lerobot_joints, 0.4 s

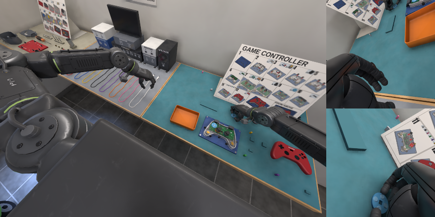R joints 71 48 -98 89 66 -31 17, 568 -183 -2, 0 0 -100, 82 58 0, 15, tips 14 19 90, 14 56 91, 5 37 59, -8 34 53, -18 33 48. L joints 92 86 -106 118 99 -43 -25, 430 303 123, 0 0 -100, -64 77 0, 25, tips 12 -20 105, 20 -58 105, 5 -58 105, -8 -34 55, -18 -33 50. Torso joints 761. Base. Head 29 59. Camera 113 34 566, 45 25 -86, 48 -88 0
{"right_j1.pos": 70.9, "right_j2.pos": 47.5, "right_j3.pos": -98.3, "right_j4.pos": 88.5, "right_j5.pos": 66.0, "right_j6.pos": -31.4, "right_j7.pos": 16.6, "right_grip.pos": 18, "right_thumb_x.pos": 13.9, "right_thumb_y.pos": 19.3, "right_thumb_z.pos": 90.4, "right_index_x.pos": 14.3, "right_index_y.pos": 56.4, "right_index_z.pos": 91.2, "right_middle_x.pos": 5.1, "right_middle_y.pos": 36.6, "right_middle_z.pos": 59.3, "right_ring_x.pos": -8.2, "right_ring_y.pos": 33.6, "right_ring_z.pos": 52.6, "right_little_x.pos": -17.5, "right_little_y.pos": 32.9, "right_little_z.pos": 47.5, "left_j1.pos": 91.7, "left_j2.pos": 85.9, "left_j3.pos": -105.5, "left_j4.pos": 118.0, "left_j5.pos": 98.5, "left_j6.pos": -42.8, "left_j7.pos": -25.1, "left_grip.pos": 31, "left_thumb_x.pos": 12.4, "left_thumb_y.pos": -20.1, "left_thumb_z.pos": 104.8, "left_index_x.pos": 19.9, "left_index_y.pos": -58.2, "left_index_z.pos": 105.2, "left_middle_x.pos": 4.8, "left_middle_y.pos": -58.0, "left_middle_z.pos": 105.2, "left_ring_x.pos": -8.2, "left_ring_y.pos": -33.7, "left_ring_z.pos": 55.2, "left_little_x.pos": -18.0, "left_little_y.pos": -32.8, "left_little_z.pos": 49.7, "t1.pos": 761.0, "forward.pos": 0.0, "left.pos": 0.0, "turn_left.pos": 0.0, "pan.pos": 28.8, "tilt.pos": 58.6}

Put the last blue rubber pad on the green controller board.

{"right_j1.pos": 73.4, "right_j2.pos": 49.6, "right_j3.pos": -97.6, "right_j4.pos": 92.1, "right_j5.pos": 68.2, "right_j6.pos": -34.1, "right_j7.pos": 15.2, "right_grip.pos": 14, "right_thumb_x.pos": 13.7, "right_thumb_y.pos": 20.5, "right_thumb_z.pos": 90.2, "right_index_x.pos": 14.3, "right_index_y.pos": 53.3, "right_index_z.pos": 90.4, "right_middle_x.pos": 5.1, "right_middle_y.pos": 36.5, "right_middle_z.pos": 59.8, "right_ring_x.pos": -8.3, "right_ring_y.pos": 33.7, "right_ring_z.pos": 53.0, "right_little_x.pos": -17.1, "right_little_y.pos": 32.9, "right_little_z.pos": 47.3, "left_j1.pos": 91.8, "left_j2.pos": 86.0, "left_j3.pos": -105.5, "left_j4.pos": 118.1, "left_j5.pos": 98.5, "left_j6.pos": -42.9, "left_j7.pos": -25.1, "left_grip.pos": 31, "left_thumb_x.pos": 12.3, "left_thumb_y.pos": -19.4, "left_thumb_z.pos": 104.8, "left_index_x.pos": 19.9, "left_index_y.pos": -58.1, "left_index_z.pos": 105.2, "left_middle_x.pos": 4.8, "left_middle_y.pos": -57.8, "left_middle_z.pos": 105.1, "left_ring_x.pos": -8.3, "left_ring_y.pos": -33.6, "left_ring_z.pos": 54.7, "left_little_x.pos": -17.9, "left_little_y.pos": -33.4, "left_little_z.pos": 49.1, "t1.pos": 761.0, "forward.pos": 0.0, "left.pos": 0.0, "turn_left.pos": 0.0, "pan.pos": 28.8, "tilt.pos": 58.6}
